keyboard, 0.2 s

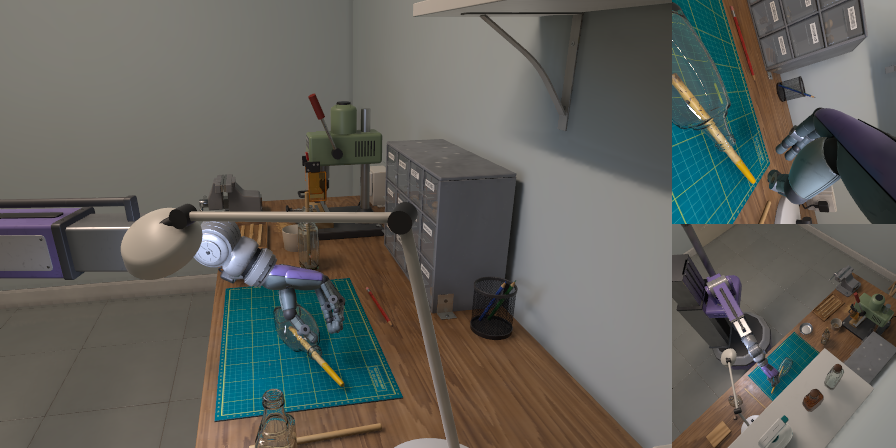R -28 448 724, 38 83 -40, 85 -15 50, 23, tips 15 29 122, 21 67 123, 4 67 122, -12 67 120, -28 69 108. Camera 541, 0 34 94, 100 1 0

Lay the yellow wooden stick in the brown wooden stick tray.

> d2 f2 s2 j1
